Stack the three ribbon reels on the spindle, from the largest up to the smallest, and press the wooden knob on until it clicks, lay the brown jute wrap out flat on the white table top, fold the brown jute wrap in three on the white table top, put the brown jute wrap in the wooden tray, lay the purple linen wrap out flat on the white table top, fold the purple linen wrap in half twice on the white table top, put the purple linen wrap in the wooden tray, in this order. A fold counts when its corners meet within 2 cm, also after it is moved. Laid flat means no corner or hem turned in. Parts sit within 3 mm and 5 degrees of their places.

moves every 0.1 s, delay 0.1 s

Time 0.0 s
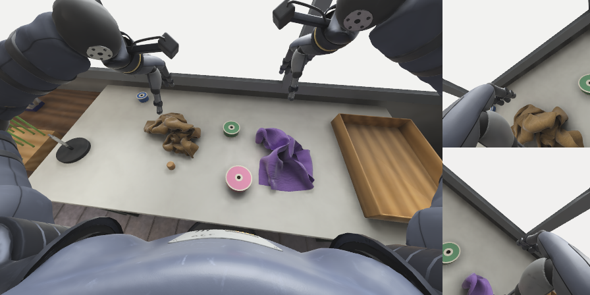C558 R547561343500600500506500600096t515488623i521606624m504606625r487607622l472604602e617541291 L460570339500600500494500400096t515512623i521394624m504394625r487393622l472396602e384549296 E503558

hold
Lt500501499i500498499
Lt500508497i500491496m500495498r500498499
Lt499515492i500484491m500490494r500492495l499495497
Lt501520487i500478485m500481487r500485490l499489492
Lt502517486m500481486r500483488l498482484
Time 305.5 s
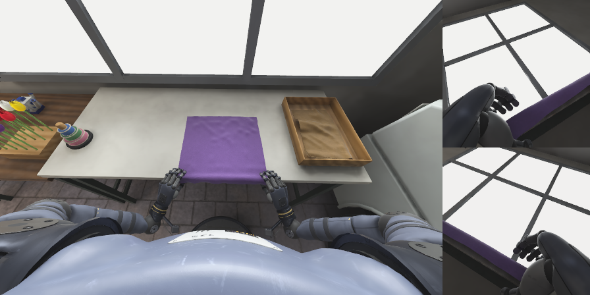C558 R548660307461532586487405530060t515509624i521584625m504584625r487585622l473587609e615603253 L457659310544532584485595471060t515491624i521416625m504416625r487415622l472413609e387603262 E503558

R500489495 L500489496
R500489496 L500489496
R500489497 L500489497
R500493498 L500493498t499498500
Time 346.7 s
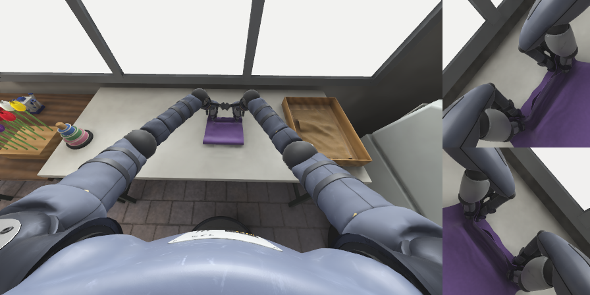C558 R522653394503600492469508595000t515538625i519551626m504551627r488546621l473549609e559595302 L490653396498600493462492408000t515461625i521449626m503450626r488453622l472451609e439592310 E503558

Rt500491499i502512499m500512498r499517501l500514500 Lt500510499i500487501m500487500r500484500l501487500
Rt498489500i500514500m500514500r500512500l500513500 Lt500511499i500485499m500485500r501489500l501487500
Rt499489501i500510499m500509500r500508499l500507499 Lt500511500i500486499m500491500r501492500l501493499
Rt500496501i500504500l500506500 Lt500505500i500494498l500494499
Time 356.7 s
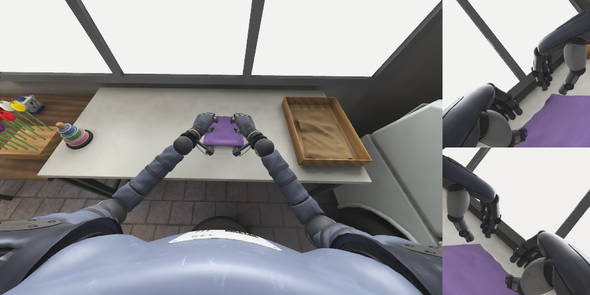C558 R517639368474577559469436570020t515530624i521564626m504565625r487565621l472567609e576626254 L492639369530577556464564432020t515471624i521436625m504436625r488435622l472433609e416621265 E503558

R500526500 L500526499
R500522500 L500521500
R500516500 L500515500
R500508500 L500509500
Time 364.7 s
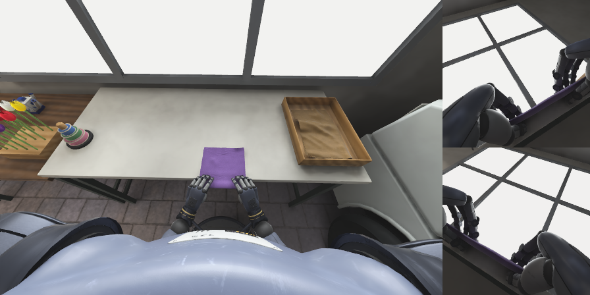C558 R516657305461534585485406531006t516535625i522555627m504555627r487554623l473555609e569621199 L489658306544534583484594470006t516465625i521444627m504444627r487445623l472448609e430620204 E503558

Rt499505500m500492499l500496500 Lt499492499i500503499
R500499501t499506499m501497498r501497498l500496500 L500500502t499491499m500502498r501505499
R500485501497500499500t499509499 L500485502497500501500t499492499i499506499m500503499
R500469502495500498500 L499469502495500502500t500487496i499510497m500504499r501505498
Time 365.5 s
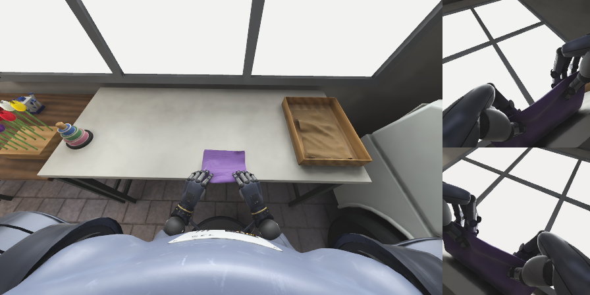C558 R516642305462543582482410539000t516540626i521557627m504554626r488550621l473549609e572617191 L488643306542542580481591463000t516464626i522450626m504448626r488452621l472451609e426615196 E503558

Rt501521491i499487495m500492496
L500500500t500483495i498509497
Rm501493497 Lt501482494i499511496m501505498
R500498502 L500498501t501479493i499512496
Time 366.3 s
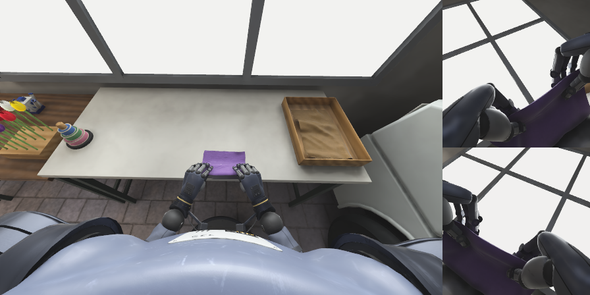C558 R517636312463547580480412542000t516540625i521555626m504552626r488550621l473549609e573618193 L489636313542546578479589459000t515463626i521448626m504448626r488453621l472451609e426616198 E503558

R501464535494500497500 L501464535495500503500t501481494m500505498
R501462533494500497500 L501462534494500503500t501479492i499512495m500505497
R501459531493500497500 L501459531493500504500t501477492i498513495m500506497
R500457528491500496500 L501457529492500505500t501476491r500501500
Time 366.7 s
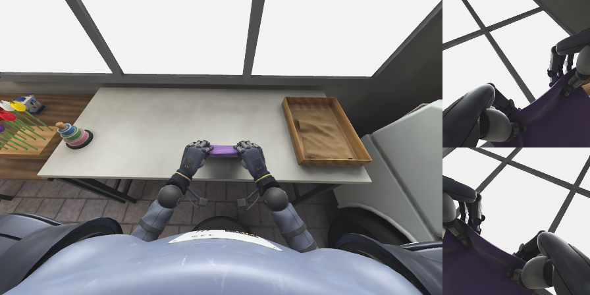C558 R517621327465555576477417550000t516540625i521555626m504552626r488550621l473549609e576623206 L489621328539555574475584451000t516463626i523449626m504448626r488453621l472451609e424622210 E503558

R501456527490500495500 L501456527490500505500
R501457527490500495500 L501456526490499505500i496513495
R502460531490499495500 L503460529490498505500
R504465535490498495500 L505465532490498505500r500501500e512501577
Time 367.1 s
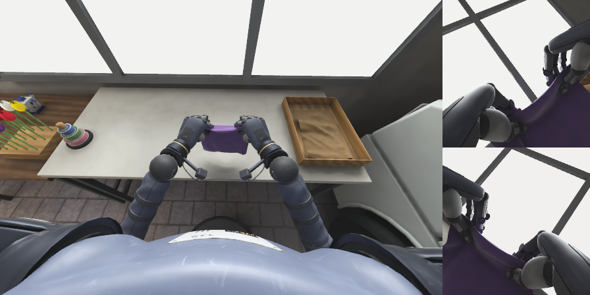C558 R517602339469568567471427562000t516540625i521555626m504553626r488550621l473549609e577628231 L490602339534567565470574440000t516463626i522449626m503448626r488454621l472451609e426628233 E503558

R507472541490496495500 L506471536490496505500e508491580
R507477545491494494500 L506477539490494505500e507483576
R507481547491494494500e510471564 L508480540491493504500e506476571
R508484545492494495500e506470554 L507483539492493504500e505473562
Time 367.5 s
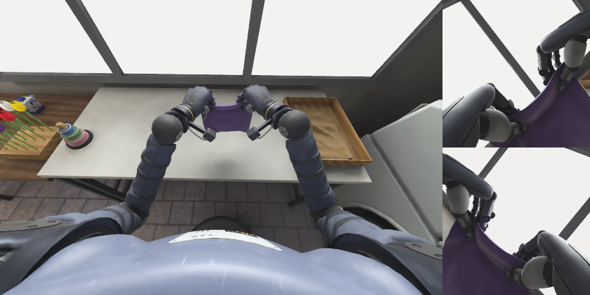C558 R520590357471579554461439569000t516540625i522555626m504553626r488550621l473549609e581621264 L493590355525579556469562428000t515463626i521449626m503448626r488454621l472451609e431625267 E503558

R507487537493495497500 L505487531493495504500e503474547
R506491527495497498500 L504491522495497503500e499478533
R503495514498498498500 L501496512497498501500e497488517
hold
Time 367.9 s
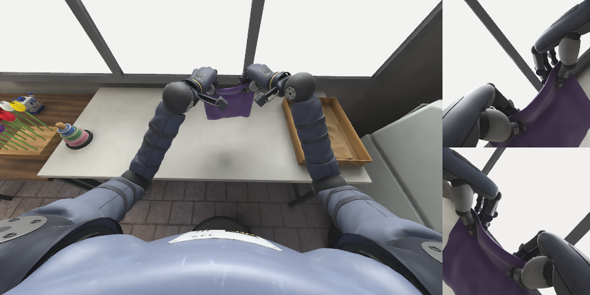C558 R522585371471585544454448572000t516540625i522556626m504552626r488550621l473549609e583609283 L495585367518585550472553420000t515463626i521449626m503448626r488454621l472451609e432614288 E503558

hold
hold
hold
hold
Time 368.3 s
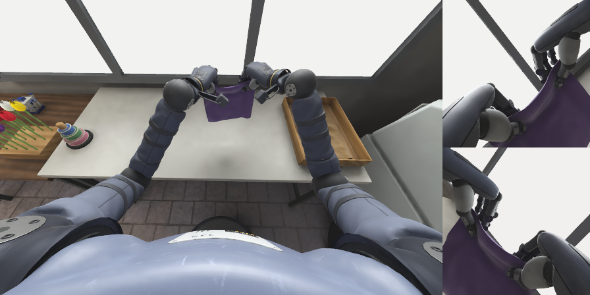C558 R522585371471585544453448571000t516540625i522556626m504552626r488550621l473549609e583608284 L495585368518585550472553420000t515463626i521449626m503448626r488454621l472451609e432613290 E503558

hold
hold
hold
hold
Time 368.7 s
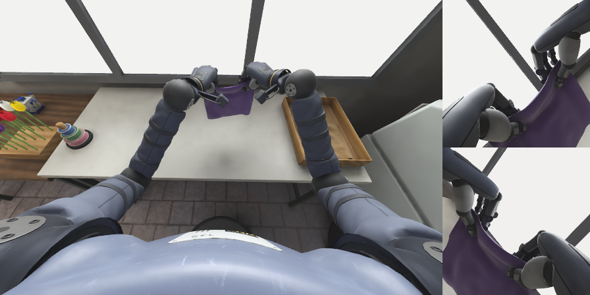C558 R522585371471585544453448571000t516540625i522556626m504552626r488550621l473549609e583608284 L495585368518585550472553420000t515463626i521449626m503448626r488454621l472451609e432613290 E503558

hold
hold
hold
hold
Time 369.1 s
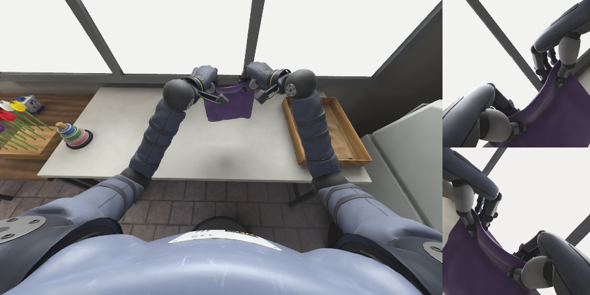C558 R522585371471585544453448571000t516540625i522556626m504552626r488550621l473549609e583608284 L495585368518585550472553420000t515463626i521449626m503448626r488454621l472451609e432613290 E503558

hold
hold
hold
hold
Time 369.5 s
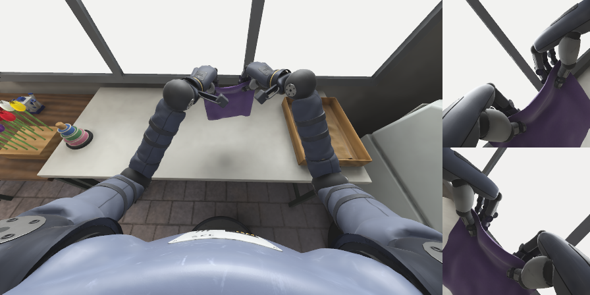C558 R522585371471585544453448571000t516540625i522556626m504552626r488550621l473549609e583608284 L495585368518585550472553420000t515463626i521449626m503448626r488454621l472451609e432613290 E503558

hold
hold
hold
hold
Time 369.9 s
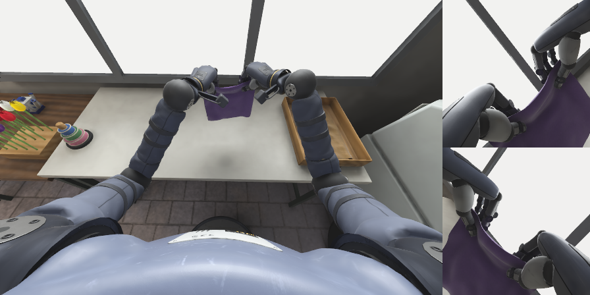C558 R522585371471585544453448571000t516540625i522556626m504552626r488550621l473549609e583608284 L495585368518585550472553420000t515463626i521449626m503448626r488454621l472451609e432613290 E503558

hold
hold
B502500496
B508500486
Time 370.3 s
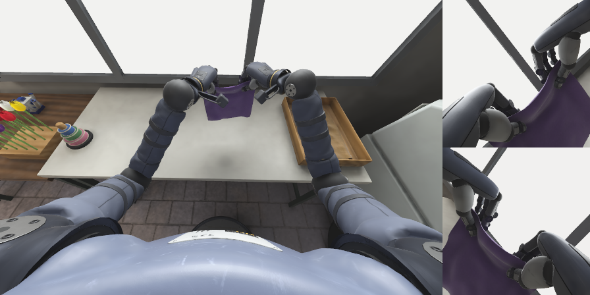C558 R522585371471585544453448571000t516540625i522556626m504552626r488550621l473549609e583608284 L495585368518585550472553420000t515463626i521449626m503448626r488454621l472451609e432613290 E503558

B515500472
R504504503 L501503502 B521499460
B527499449
R504503501500501500500 L501502501 B533498441
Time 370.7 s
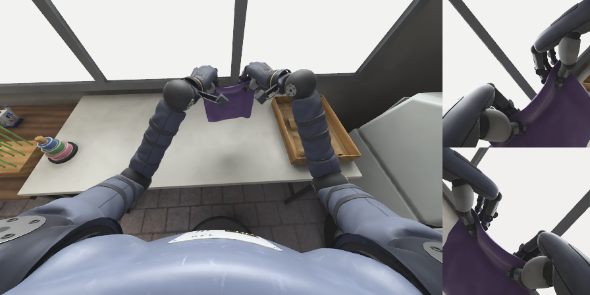C558 R522585371472585544453448571000t516540625i522556626m504552626r488550621l473549609e582608284 L495585368518585550472553420000t515463626i521449626m503448626r488454621l472451609e431613287 E503558

B537498434
R503502501 L500502501 B539498429
B540497427
B540497425
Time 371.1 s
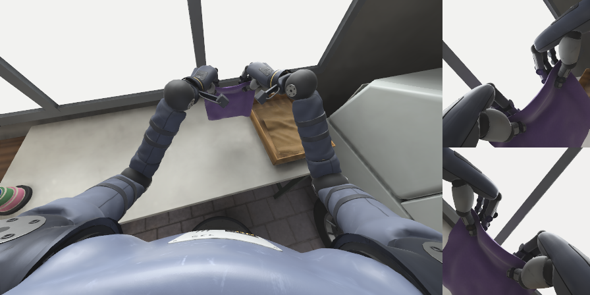C558 R522585371472585544454448572000t516540625i522556626m504552626r488550621l473549609e581608284 L495585368518585550472553420000t515463626i521448626m503448626r488454621l472451609e430613286 E503558

L501501499 B540497427
B538497432
B535498438
B530498447
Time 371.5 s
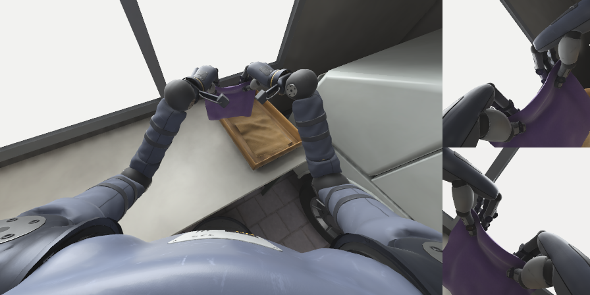C558 R522585371472585544454448572000t516540625i522556626m504552626r488550621l473549609e581608284 L495585368518585550472553420000t515463626i521448626m503448626r488454621l472451609e431613286 E503558

L498500498 B524498455
B518499466
R500501498 L497500497 B512499480
B505499491
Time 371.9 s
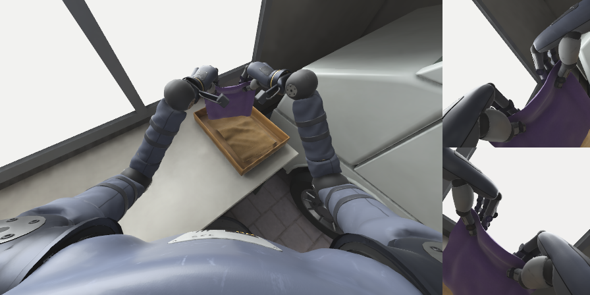C558 R522585371471585544454448572000t516540625i522556626m504552626r488550621l473549609e582608283 L495585368518585550472553420000t515463626i521448626m503448626r488454621l472451609e431613289 E503558

R498501499500500500500 L496501499
hold
hold
hold
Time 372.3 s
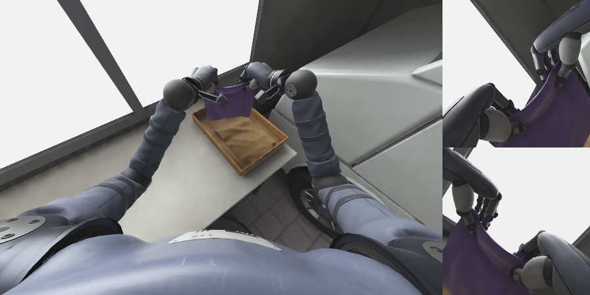C558 R522585371471585544454448571000t516540625i522556626m504552626r488550621l473549609e583609284 L495585368518585550472553420000t515463626i521448626m503448626r488454621l472451609e432613291 E503558

hold
hold
L498501499
hold
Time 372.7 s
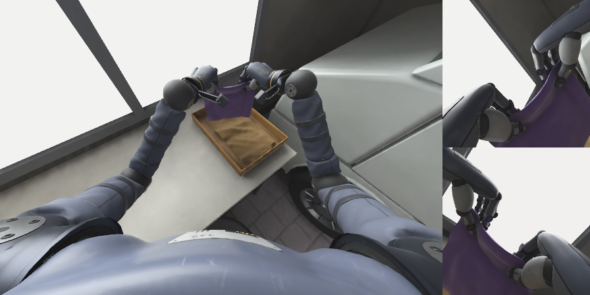C558 R522585371471585544454448571000t516540625i522556626m504552626r488550621l473549609e583608284 L495585368518585550472553420000t515463626i521448626m503448626r488454621l472451609e432613290 E503558

hold
R500500500500500500500 L500500500 B500500500
hold
hold
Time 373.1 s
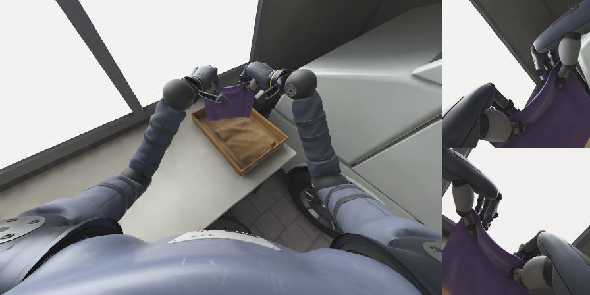C558 R522585371471585544454448571000t516540625i522556626m504552626r488550621l473549609e583608284 L495585368518585550472553420000t515463626i521449626m503448626r488454621l472451609e432613290 E503558

Lt501481494i499511496m501505498
Lt501486496i500509497m501504499
hold
Lm500504498
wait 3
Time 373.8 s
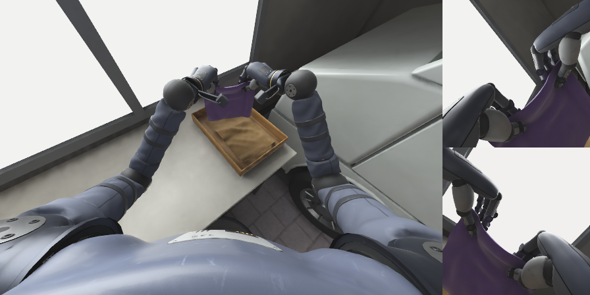C558 R522585371471585544454448571000t516540625i522556626m504552626r488550621l473549609e583609284 L495585368518585550472553420000t516464626i522449626m504448626r488454621l472451609e432613290 E503558

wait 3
R501503510500495500500 L503502504500495500500e502497505
R502506520500489499500 L506505510499489500500e505493510
R504507528499485499500 L508508514499485500500e510491513
R504508533499483500500 L509509516499483501500e514490514
